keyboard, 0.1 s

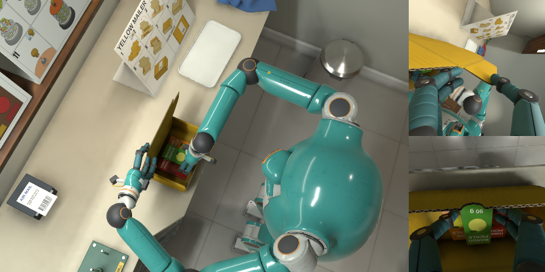R 70 1534 447, -17 99 4, -37 -3 -93, 66, tips 0 -43 146, 12 40 147, -12 41 146. L -66 1314 398, 31 33 89, -19 -90 39, 49, tips 0 34 145, 12 -34 146, -12 -32 147. Base. Camera 2390, 8 94 33, 100 -9 0

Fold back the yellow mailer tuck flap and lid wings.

R> z2 L> d1 f2 i1 e1 j4 x21 thumb 0 -2 0 index 0 2 0 middle 0 2 0
